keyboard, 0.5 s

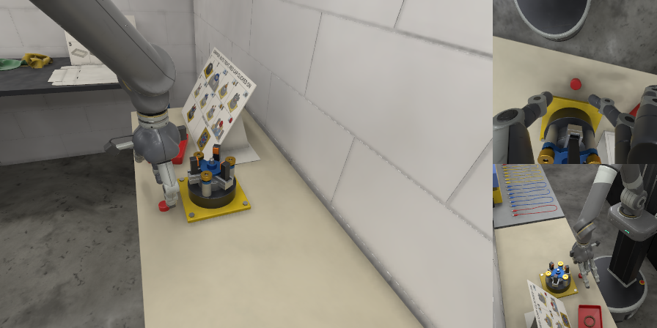R -174 444 491, -1 100 1, -51 -2 86, 65, tips 0 -53 176, 30 122 160, 0 35 178, -30 123 159. Camera 523, 4 60 80, 100 -7 0

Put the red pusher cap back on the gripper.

> a6 f15 s2 x23 thumb 0 14 0
